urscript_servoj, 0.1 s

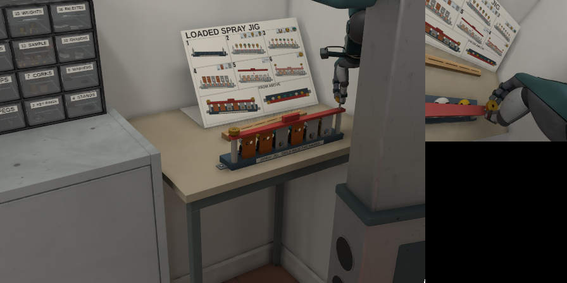R joints 18 77 131 -66 0, 366 -85 126, 0 0 -100, 95 -31 0, 21, tips 14 27 125, 24 62 126, 6 63 125. Torso joints 942. Base. Camera -722 516 551, 89 -20 -42, -23 -97 -2
servoj([0.3187, 1.3505, 2.2884, -1.1473, -0.0010])
rq_move(200)
set_thumb([0.014, 0.027, 0.125])
set_index([0.024, 0.062, 0.126])
set_middle([0.006, 0.063, 0.125])
set_torso([0.942])
set_base([0.000, 0.000, 0.0000])

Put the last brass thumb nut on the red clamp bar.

servoj([0.3199, 1.3501, 2.2866, -1.1374, -0.0115])
rq_move(240)
set_thumb([0.015, 0.035, 0.123])
set_index([0.023, 0.057, 0.124])
set_middle([0.006, 0.059, 0.124])
set_base([0.000, 0.000, 0.0004])
